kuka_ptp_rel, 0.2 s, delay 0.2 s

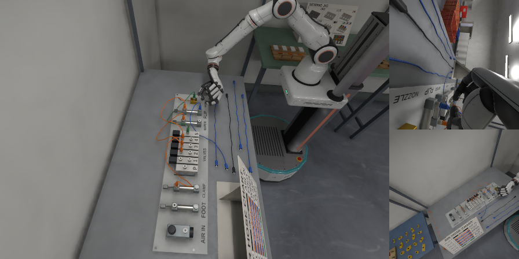R joints 4 50 92 -79 -88 -1, 681 212 95, 57 63 -53, -71 70 8, 5, tips 21 47 154, 25 84 158, 9 63 91, -14 60 80, -32 58 73. Torso joints 558. Base. Camera 741 1010 903, -2 -60 -80, -100 -5 6

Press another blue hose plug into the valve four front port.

GRIP(9.6)
SET_middle({middle_x 0.4, middle_y -0.5, middle_z 3.1})
SET_ring({ring_x 0.0, ring_y 0.2, ring_z 2.8})
SET_little({little_x 0.2, little_y -0.5, little_z 2.1})
